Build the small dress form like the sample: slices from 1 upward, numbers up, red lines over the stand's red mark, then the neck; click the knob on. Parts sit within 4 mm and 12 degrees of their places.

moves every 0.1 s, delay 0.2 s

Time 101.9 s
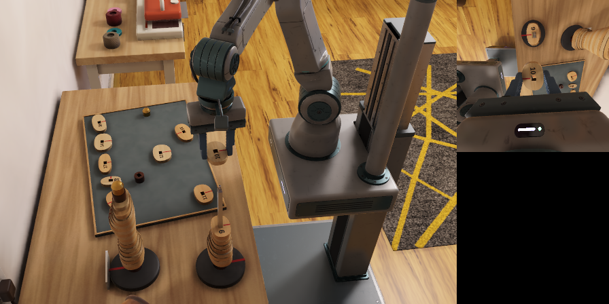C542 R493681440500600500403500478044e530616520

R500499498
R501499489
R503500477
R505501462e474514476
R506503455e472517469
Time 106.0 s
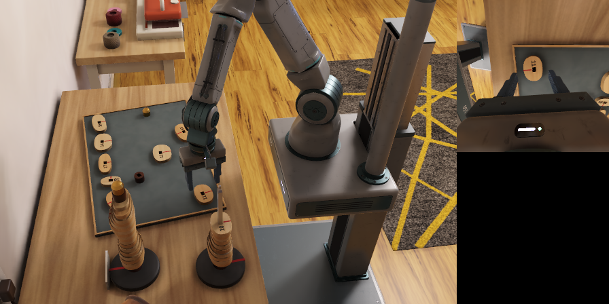C542 R482744478500600500407500463065e513624533

R500500500
R500501500
R500507500
R499513499500501500500
R499517499
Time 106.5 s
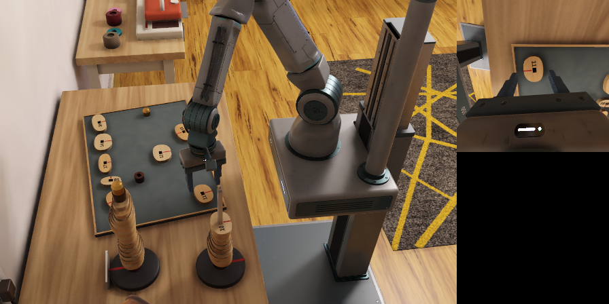C542 R482746478500600500407500463065e513624533

R500516499
R501513500
R500508500e492505499
R500504500e495504501
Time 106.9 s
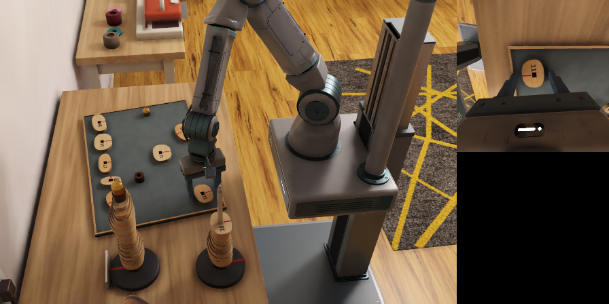C542 R482752478500600500407500464065e508627530

hold
hold
R500500500500500500479
hold
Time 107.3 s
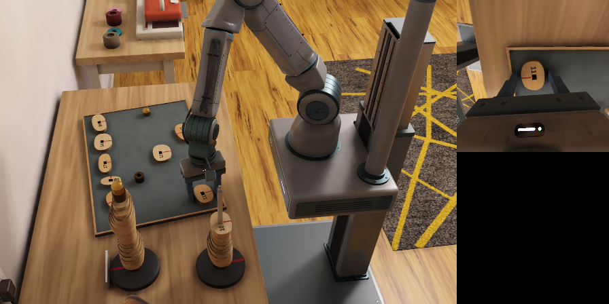C542 R482754478500600500407500464065e506628530

hold
hold
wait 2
R500490500
R500477500
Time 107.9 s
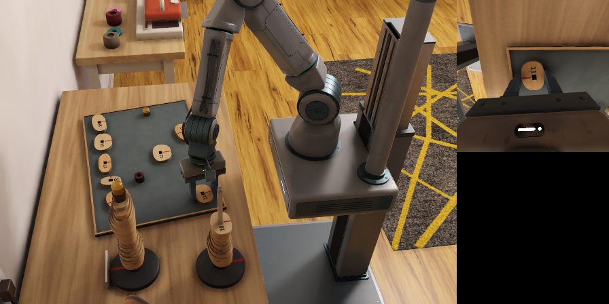C542 R482754478500600500407500464048e506628530

R501459498
R502445494500501500500e538479509
R503435488501502500500e543478505
R505433484501502500500e543480499
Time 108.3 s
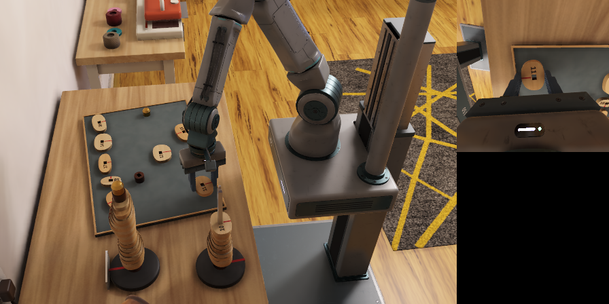C542 R482742477500600500407500464048e513624532

R506433479500503500500e541483493
R507434476500503499500e537486489
R508434473500504499500e531490486
R509435470500504499500e523493486
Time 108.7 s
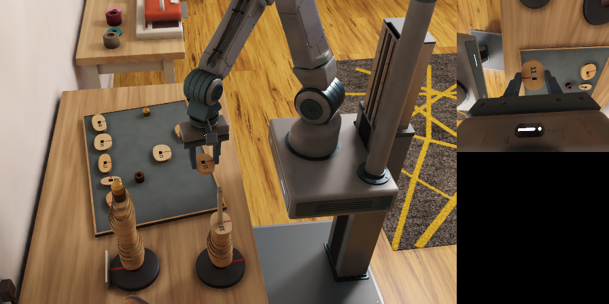C542 R484715470499600500405499468048e531615532

R510438466500504500500e511497487
R511444462500505500500e496501489
R512461458500505500500e480505489
R512478458500505500500e471508487
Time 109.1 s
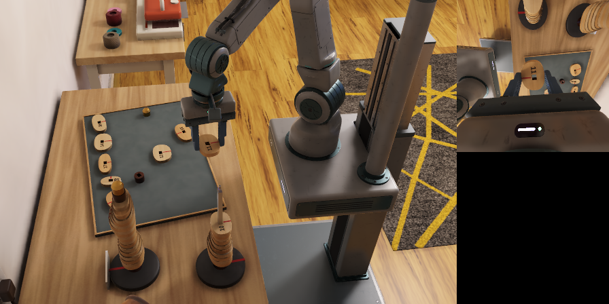C542 R488689458500600500404500473048e541612527

R509492465500504500500
R506498476500503500500
R504500488
hold
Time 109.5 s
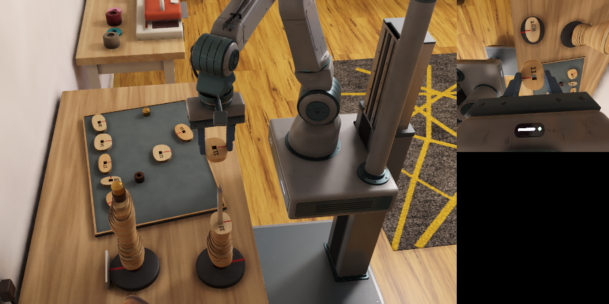C542 R492681442500600501402500479048e532615522

R500500500499500500500
hold
hold
R501499490
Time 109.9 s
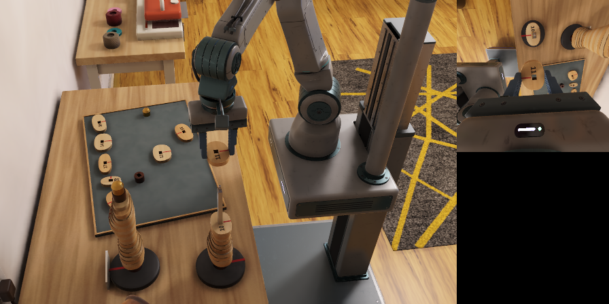C542 R493681440500600500402500480048e530615520

R502499477
R504501462
R505503456e470517469
R505506463e476515473
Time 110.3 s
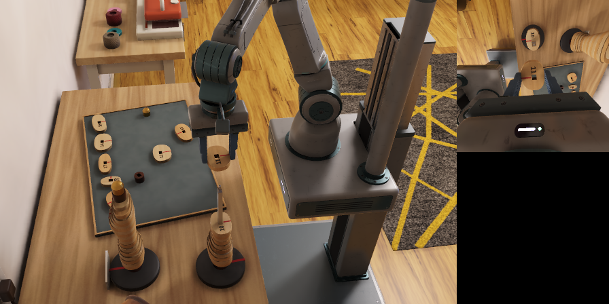C542 R494681434500600500402500480048e527617518

R503510477
R502512491
R501513498499500500500
R500514501498500500500
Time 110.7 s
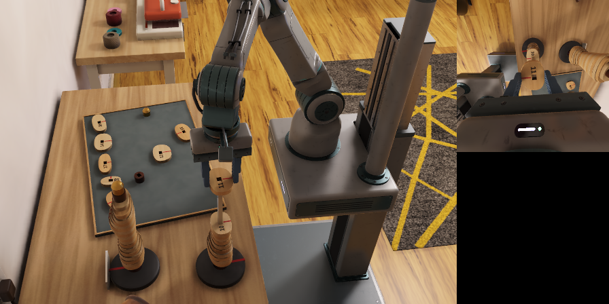C542 R495684421500600501402500480048e518623507

R499514501496500499500
R500517500490500498500
R500522500482500496500
R501529500471500493500e509491541
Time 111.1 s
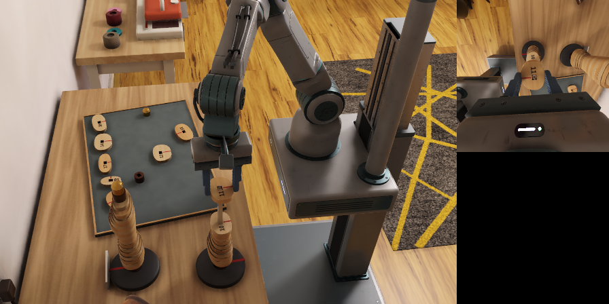C542 R495690421501600496402500480048e517623508

R501534501464499492500e509493544
R500537501472500494500e502498529
R499538502486501497500
R499532501
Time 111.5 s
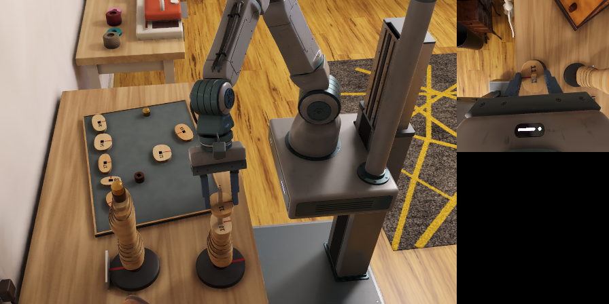C542 R495702421509590457402500479049e520620522

R500521501499500499514
R501509501
R500503500
R500500500501500501500
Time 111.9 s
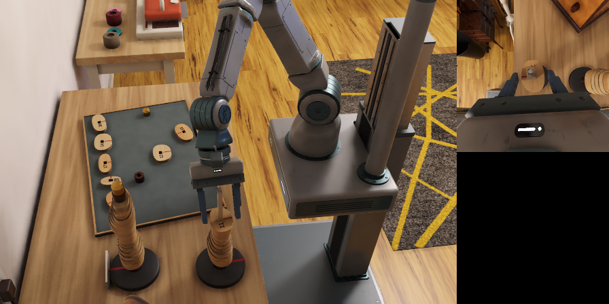C542 R495713421510586450402500480062e516622524

hold
hold
hold
R498493506
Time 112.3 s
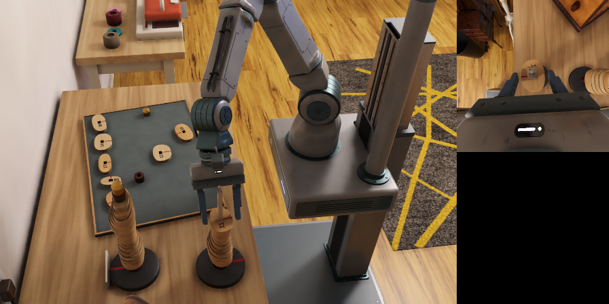C542 R495713421510587451402500480062e516622524

R495485515
R487481533503500501500
R479484548507500501508e520492524
R473495559513500502500e519493517
R470506563518500503500e515494507
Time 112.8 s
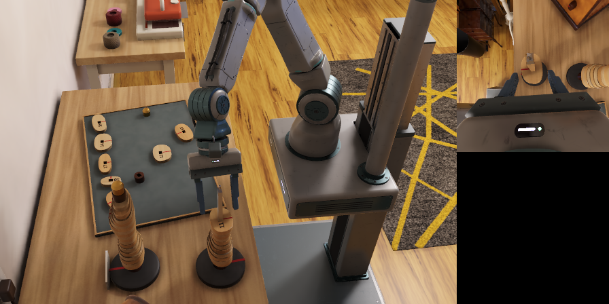C542 R493708428509587452402499480062e520620528

R469514564521500504500e510496500
R469518563521499504500e504498499
R469521564519499504500e498501501
R470524563516499504500e494503504
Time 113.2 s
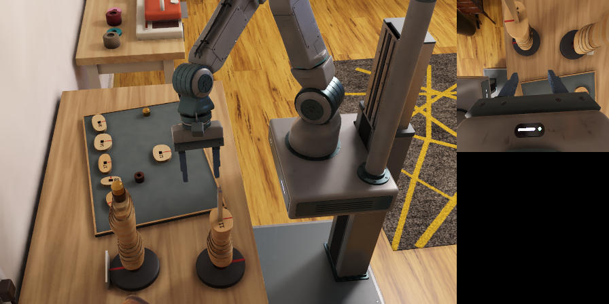C542 R481709452506596472402500480067e527617533

R470526562513500503500e490505509
R470527561510500502500e487507513
R470529561506499501500e485510518
R471530560503499501500e484512523
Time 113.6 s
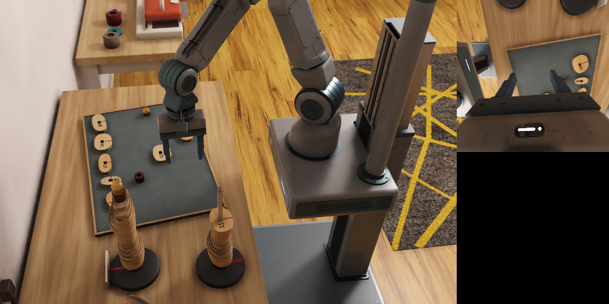C542 R469718478501600494402500479070e525618535

R472532559e482515527
R473533556e480518528
R476532549e481519525
R480529539e483517521
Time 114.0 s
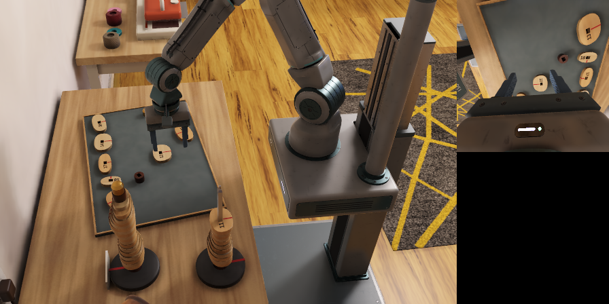C542 R458731502500600499402500478070e518623544

R488523525
R494518512
R498510503
hold
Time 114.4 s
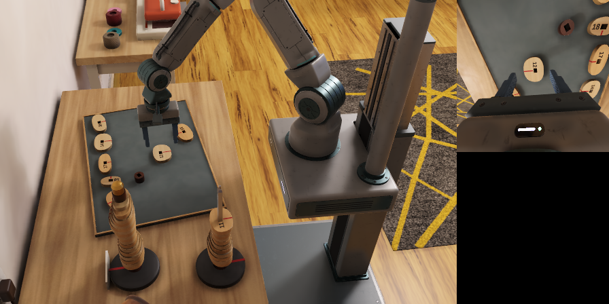C542 R450743519500600500402500478070e511630553

hold
R500499500500499500500
hold
hold
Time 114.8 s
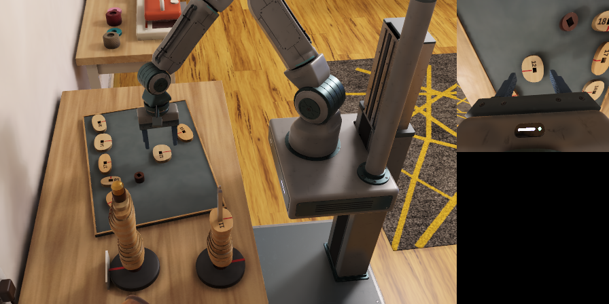C542 R449745520500600500402500478070e509631554

R500508500
R500515500500499500500
R500520499
R501518499
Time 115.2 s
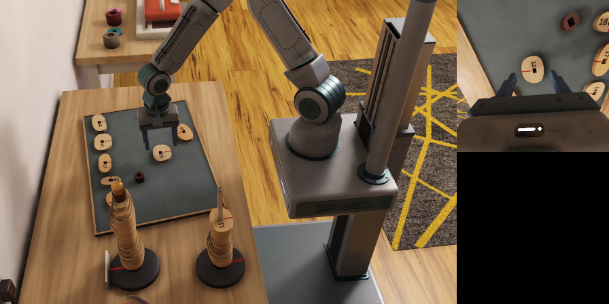C542 R449747520500600500403500477070e509632554

R501514499
R500509500
R500505500
hold
